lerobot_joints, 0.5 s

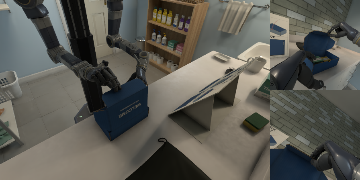R joints -65 8 49 87 -2 10 -1, 588 -19 213, 87 27 -42, 41 7 91, 0, tips 16 38 124, 25 50 125, 7 50 124, -10 43 56, -22 42 50. L joints 3 -5 12 87 77 -56 -35, 463 101 71, 17 -81 -56, -96 0 -29, 76, tips 15 -1 124, 24 -92 125, 6 -92 125, -10 -40 66, -21 -39 59. Torso joints 692. Base. Camera 971 -163 559, -65 38 -66, 49 87 2
{"right_j1.pos": -64.9, "right_j2.pos": 7.9, "right_j3.pos": 48.8, "right_j4.pos": 87.2, "right_j5.pos": -1.8, "right_j6.pos": 10.0, "right_j7.pos": -1.4, "right_grip.pos": 0, "right_thumb_x.pos": 15.6, "right_thumb_y.pos": 37.8, "right_thumb_z.pos": 123.8, "right_index_x.pos": 24.7, "right_index_y.pos": 49.7, "right_index_z.pos": 125.2, "right_middle_x.pos": 7.1, "right_middle_y.pos": 50.1, "right_middle_z.pos": 124.0, "right_ring_x.pos": -10.0, "right_ring_y.pos": 42.6, "right_ring_z.pos": 55.7, "right_little_x.pos": -22.1, "right_little_y.pos": 42.1, "right_little_z.pos": 50.5, "left_j1.pos": 2.5, "left_j2.pos": -5.4, "left_j3.pos": 11.7, "left_j4.pos": 87.1, "left_j5.pos": 77.3, "left_j6.pos": -55.8, "left_j7.pos": -35.4, "left_grip.pos": 79, "left_thumb_x.pos": 15.1, "left_thumb_y.pos": -1.1, "left_thumb_z.pos": 124.1, "left_index_x.pos": 24.0, "left_index_y.pos": -92.4, "left_index_z.pos": 125.3, "left_middle_x.pos": 6.2, "left_middle_y.pos": -92.4, "left_middle_z.pos": 124.9, "left_ring_x.pos": -10.0, "left_ring_y.pos": -40.2, "left_ring_z.pos": 65.7, "left_little_x.pos": -21.3, "left_little_y.pos": -38.8, "left_little_z.pos": 59.3, "t1.pos": 692.0, "forward.pos": 0.0, "left.pos": 0.0, "turn_left.pos": 0.0}

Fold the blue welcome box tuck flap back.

{"right_j1.pos": -47.3, "right_j2.pos": 8.0, "right_j3.pos": 30.4, "right_j4.pos": 91.6, "right_j5.pos": -5.5, "right_j6.pos": -2.1, "right_j7.pos": 5.4, "right_grip.pos": 0, "right_thumb_x.pos": 17.7, "right_thumb_y.pos": 66.3, "right_thumb_z.pos": 110.0, "right_index_x.pos": 18.9, "right_index_y.pos": 33.3, "right_index_z.pos": 117.2, "right_middle_x.pos": 4.5, "right_middle_y.pos": 37.5, "right_middle_z.pos": 116.7, "right_ring_x.pos": -10.1, "right_ring_y.pos": 42.4, "right_ring_z.pos": 55.8, "right_little_x.pos": -21.6, "right_little_y.pos": 41.7, "right_little_z.pos": 50.7, "left_j1.pos": 2.4, "left_j2.pos": -5.3, "left_j3.pos": 11.7, "left_j4.pos": 86.8, "left_j5.pos": 76.0, "left_j6.pos": -55.7, "left_j7.pos": -34.2, "left_grip.pos": 77, "left_thumb_x.pos": 15.2, "left_thumb_y.pos": -1.7, "left_thumb_z.pos": 124.1, "left_index_x.pos": 23.9, "left_index_y.pos": -92.8, "left_index_z.pos": 125.2, "left_middle_x.pos": 2.8, "left_middle_y.pos": -87.6, "left_middle_z.pos": 125.3, "left_ring_x.pos": -10.1, "left_ring_y.pos": -40.2, "left_ring_z.pos": 65.8, "left_little_x.pos": -21.0, "left_little_y.pos": -39.0, "left_little_z.pos": 58.5, "t1.pos": 691.7, "forward.pos": -0.1, "left.pos": 0.2, "turn_left.pos": 0.0}
